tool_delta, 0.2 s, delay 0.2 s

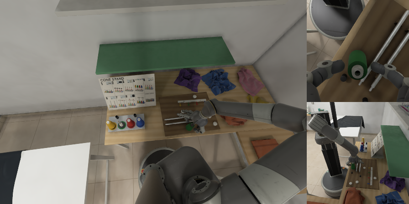R 289 892 232, -18 97 -14, -59 0 81, 54, tips 0 -40 162, 30 125 157, 0 37 165, -30 124 157. Base. Head 59 64. Camera 977, 0 90 44, 100 0 0

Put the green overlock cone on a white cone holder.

R500500500500500500474t500512496i500500500m500486496r500499501 E499500
